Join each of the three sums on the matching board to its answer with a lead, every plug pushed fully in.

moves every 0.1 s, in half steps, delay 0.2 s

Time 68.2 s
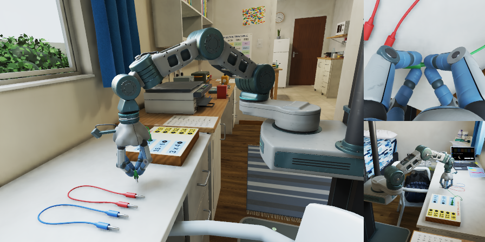C518 R457585398495600499544504590012t500482657i512500654m500513654r481500657e520494431

R523442534501472525500
R525442538500470527500
R526442540501470525500
R525442541501472525500
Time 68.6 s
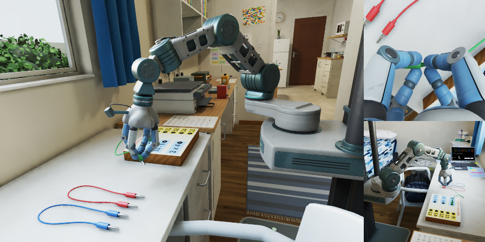C518 R461574404479598496526510596012t500482657i512500654m500513654r481500657e532486437

R523444537500472524500
R525444538500472524500
R525446541501472525500
R528452544503472527500
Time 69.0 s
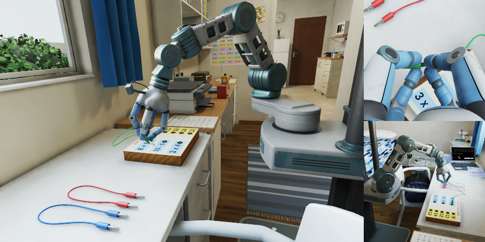C518 R465562412462592489502513599012t500482657i512500654m500513654r481500657e549476447

R529460545503472527500
R531470549504474528500
R532478554507474528500
R535484556507476528500
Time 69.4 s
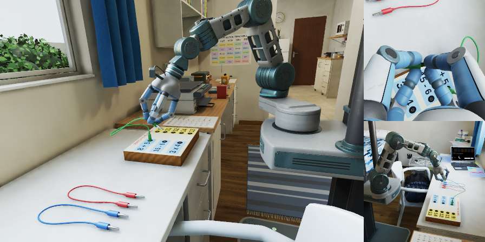C518 R471552422447583481479509597012t500482657i512500654m500513654r481500657e565469456

R537492560509478529500
R539498562510478531500
R540500560510478531500
R540502563511480529500
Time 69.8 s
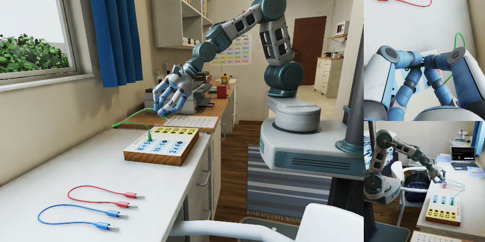C518 R478549434434571476461496592012t500482657i512500654m500513654r481500657e580466463

R540502563513482531500
R539502562514482532500e529510518
R540504560514482532500
R541504562516484533500
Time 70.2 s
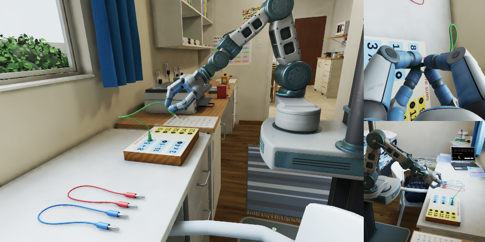C518 R486548447423556471452478585012t500482657i512500654m500513654r481500657e590465467

R539504562516486533500
R539506562516486533500
R537510560516486533500
R534528558516486533500
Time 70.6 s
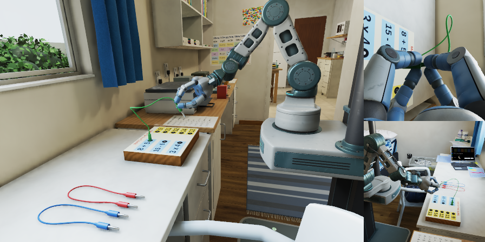C518 R495548461414540467451456575012t500482657i512500654m500513654r481500657e593469474

R532546551516488533500
R526560540514492529500
R520566526510494522500
R512566514506496514500
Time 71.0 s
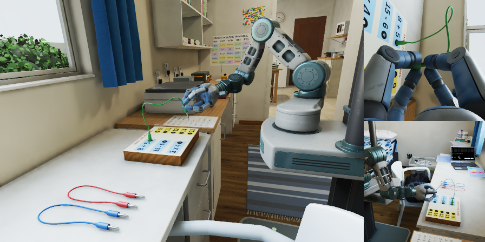C518 R502556473409521464460435564012t500482657i512500654m500513654r481500657e590488494

R506558505
R501546501
R500534500500500500500
R500520500e503520500
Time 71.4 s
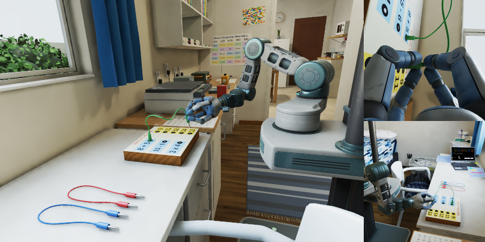C518 R504567476409516463463431562012t500482657i512500654m500513654r481500657e587500501

hold
hold
hold
hold
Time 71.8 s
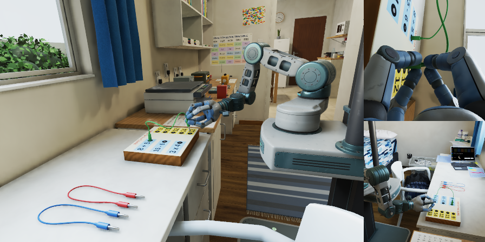C518 R504571475409516463463430562012t500482657i512500654m500513654r481500657e587505501

hold
R500506500
R499512501
R500514503
R501514501
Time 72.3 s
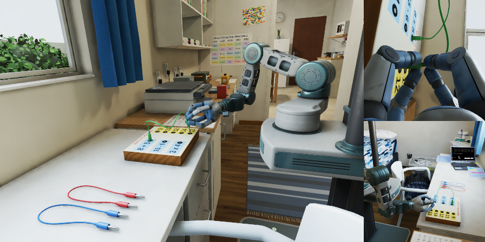C518 R504572476409516463463431562012t500482657i512500654m500513654r481500657e587505501

R503512500
R501510499
hold
R500504500
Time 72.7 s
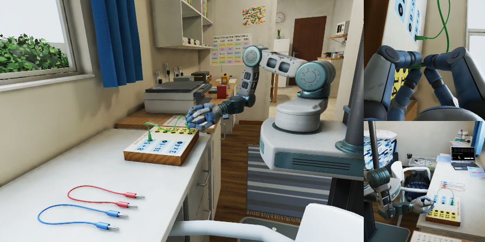C518 R504575476408516463463431562012t500482657i512500654m500513654r481500657e586508503

Rt500501499i503500501m500503501r504500498
R499504499t500494500i511500503m500510503r496500500
Rt500490500i515500503m500515503r491500500
R499502499t500491501i513500503r491500501
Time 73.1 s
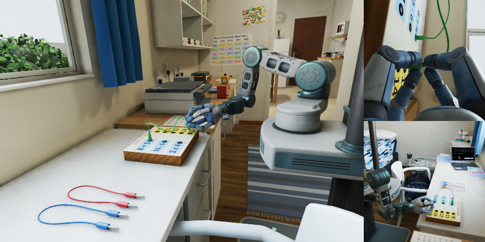C518 R504575476408516463463430562014t500481657i514500654m500514654r481500657e586509503

R499500499503500494500t500494501
R499498499506500484500t500498500
R497498497511498470500r499500500
R497498497516498455500i501500500
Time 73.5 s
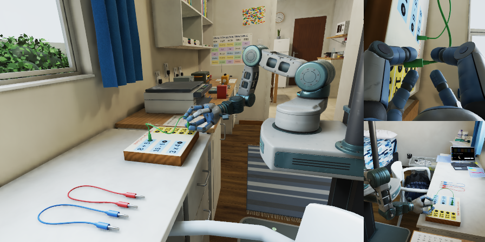C518 R504575476409521463459431560038t500471657i528500658m500528657r472500658e586504501

R496498499521500447500
R496498499524500441500
R494500500524500438500
R492500500524500438500
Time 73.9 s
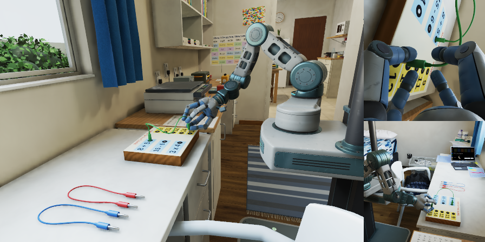C518 R504576475421552467439440552038t500471657i529500658m500528657r471500658e585486493

R490500499523502442500
R490500499520502448500
R493500499516500461500
R496500499512500475500
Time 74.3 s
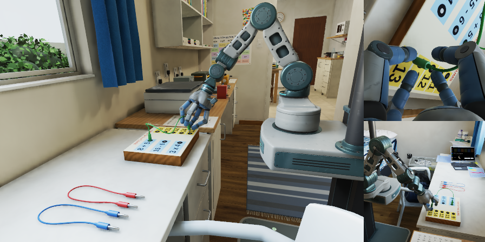C518 R503577475451584478418463544038t500471657i529500658m500528657r471500658e583471478

R499500499505500488500
R499500499501500496500
hold
R500500500
